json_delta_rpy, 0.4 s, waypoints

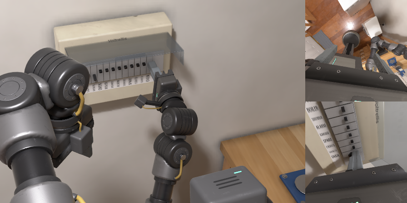R 496 -626 1381, 72 -68 16, -12 11 99, 0. L 382 -57 1554, 0 0 -100, 0 -100 0, 110. Camera -3 425 2225, 33 -69 -64, -89 -45 3

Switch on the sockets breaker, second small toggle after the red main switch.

{"right": {"position": {"x": -3.3, "y": 21.7, "z": -1.8}, "rotation": {"roll": 0.1, "pitch": 0.0, "yaw": 0.7}}, "left": {"position": {"x": 0.5, "y": -0.7, "z": -0.2}}}
